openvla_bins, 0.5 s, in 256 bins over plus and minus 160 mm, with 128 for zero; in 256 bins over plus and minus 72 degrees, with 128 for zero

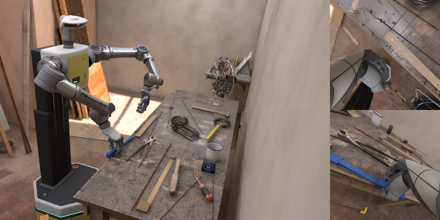R -278 224 1525, -10 88 47, 88 30 -37, 18, tips 16 33 134, 25 66 135, 7 67 136, -12 68 132. L -180 -5 1911, -48 74 -47, -11 -59 -80, 38, tips 14 -24 134, 25 -78 135, 7 -78 135, -11 -78 131. Base. Camera 865, 9 -91 -41

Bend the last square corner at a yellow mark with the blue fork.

89 115 154 125 157 140 7 129 128 128 128 128 128 128 128 128 128 131 128 128 128 127 128 128 128 92 128 128 128 128 128 128 128 128 128 128 128 128 128 128 128
